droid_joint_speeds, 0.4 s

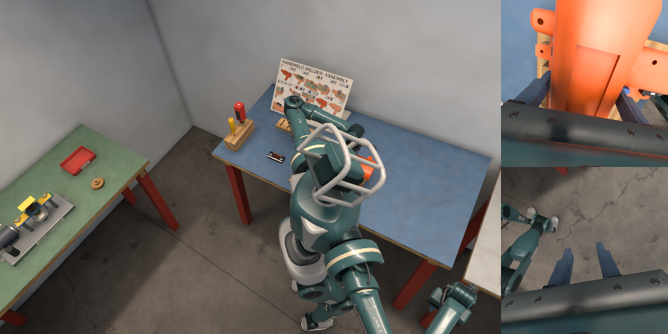R joints 71 96 -67 129 -86 92 2, 302 -389 157, 0 0 -100, 52 -85 0, 38. L joints 101 92 -107 141 -95 87 5, 270 324 112, 0 0 -100, -71 -71 0, 95. Torso joints 427. Base. Camera -229 -595 1471, 2 60 -80, 97 -20 -12

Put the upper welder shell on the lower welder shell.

[0.00, 0.00, 0.00, 0.00, 0.00, 0.00, 0.00, 0.66, -0.02, 0.13, 0.01, -0.01, -0.02, 0.01, -0.13, 0.22, 0.000, 0.000, 0.000, 0.000]
